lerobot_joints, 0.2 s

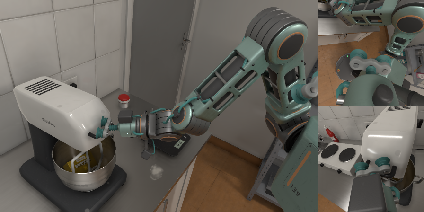R joints 148 -9 5 120 32 42 34, 645 -275 333, 94 -27 -21, -27 -96 -1, 40. L joints 144 26 106 95 57 -57 146, 313 -27 615, -6 -68 -73, -89 -29 35, 40. Torso joints 769. Camera 645 247 785, -24 -78 -57, -97 21 12
{"right_j1.pos": 147.9, "right_j2.pos": -8.6, "right_j3.pos": 5.0, "right_j4.pos": 119.8, "right_j5.pos": 31.8, "right_j6.pos": 42.5, "right_j7.pos": 33.6, "right_grip.pos": 100, "left_j1.pos": 143.8, "left_j2.pos": 25.8, "left_j3.pos": 105.6, "left_j4.pos": 95.4, "left_j5.pos": 56.6, "left_j6.pos": -56.8, "left_j7.pos": 145.5, "left_grip.pos": 100, "t1.pos": 769.4}

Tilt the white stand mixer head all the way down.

{"right_j1.pos": 145.4, "right_j2.pos": -8.5, "right_j3.pos": 5.8, "right_j4.pos": 120.5, "right_j5.pos": 33.8, "right_j6.pos": 44.6, "right_j7.pos": 35.4, "right_grip.pos": 100, "left_j1.pos": 143.8, "left_j2.pos": 25.8, "left_j3.pos": 105.6, "left_j4.pos": 95.4, "left_j5.pos": 56.6, "left_j6.pos": -56.8, "left_j7.pos": 145.5, "left_grip.pos": 100, "t1.pos": 769.3}
